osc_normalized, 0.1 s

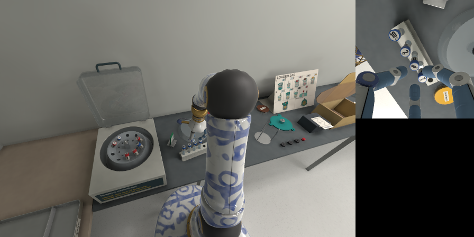R 438 -96 150, -1 0 -100, 60 -80 0, 28, tips 0 -22 146, 19 11 147, -19 11 147. Base. Camera 18 128 770, 68 -20 -71, -28 -96 0

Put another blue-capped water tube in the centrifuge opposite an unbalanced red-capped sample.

[0.001, 0.003, -0.049, 0.000, 0.000, 0.000, 0.60, 0.000, 0.000, 0.000, 0.000, 0.000, 0.000, 0.000, 0.000, 0.000, 0.000, 0.000, 0.000]
